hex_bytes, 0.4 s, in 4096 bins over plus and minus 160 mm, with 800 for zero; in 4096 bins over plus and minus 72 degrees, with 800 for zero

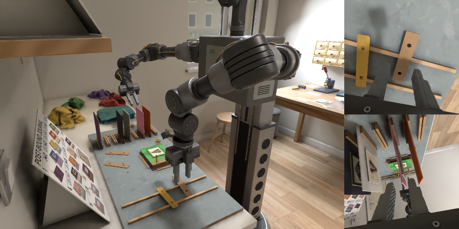R -210 376 1142, 39 57 -72, 88 0 47, 22. L 30 484 644, -1 100 2, 86 0 52, 36. Base. Camera 1371, 0 36 93, 100 1 0

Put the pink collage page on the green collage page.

8007FF956800800800CCC83E81D934802866858ACB800800800
